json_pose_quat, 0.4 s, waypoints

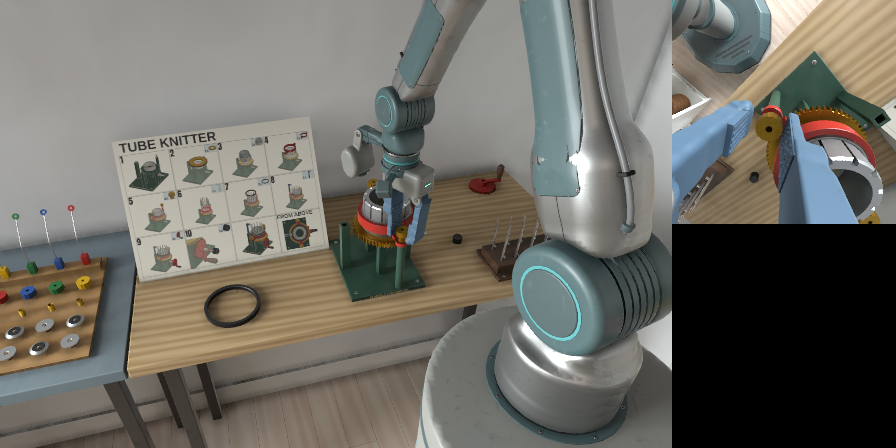R 385 182 153, 0 0 -100, 69 73 0, 33. Base. Camera -370 258 727, 80 4 -60, 4 -100 -3
{"arm": {"position": [0.385, 0.182, 0.153], "rotation": [0.000, 0.369, 0.929, 0.002], "gripper": 0.033}, "base": [0.000, 0.000, 0.000]}

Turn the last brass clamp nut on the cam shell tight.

{"arm": {"position": [0.373, 0.186, 0.153], "rotation": [-0.003, -0.087, 0.996, 0.003]}}
